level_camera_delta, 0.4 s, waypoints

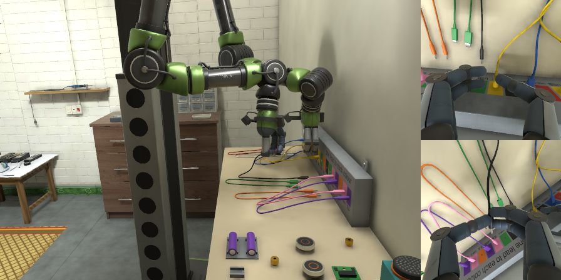R 177 314 918, 22 95 23, 51 -32 80, 0, tips 0 -8 126, 12 7 130, -12 9 130. L 304 344 1014, -5 99 -10, 14 11 98, 14, tips 0 16 130, 12 -15 130, -12 -16 130. Base. Camera 1225, -1 27 96, 100 5 0

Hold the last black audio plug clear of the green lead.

R479515465494525504500t500517488i500485490m500483488 L486520472507475495499t500500500i500499500m500501500 B500500500
